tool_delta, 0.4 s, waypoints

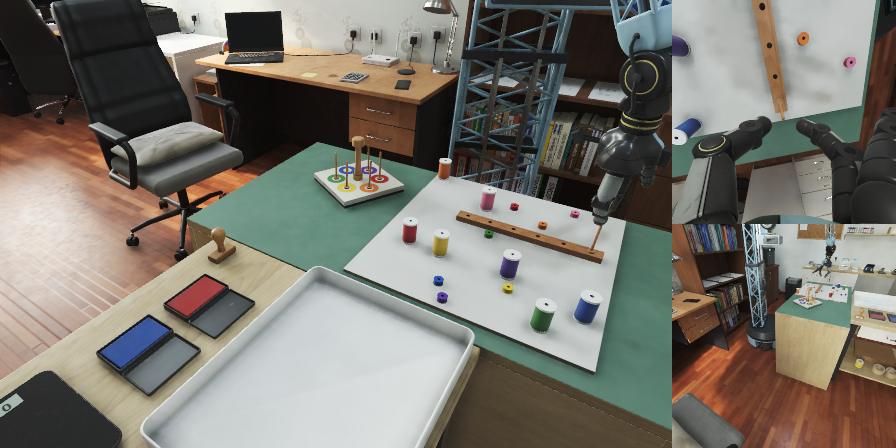R 546 473 752, 7 100 7, 71 -10 69, 33, tips 0 -29 176, 30 123 158, 0 27 178, -30 124 157. Base. Camera 1390, -1 56 83, 100 2 0

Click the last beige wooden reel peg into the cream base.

R500500507500500500495t500504500i500501498m500496500r500500500 B500500500
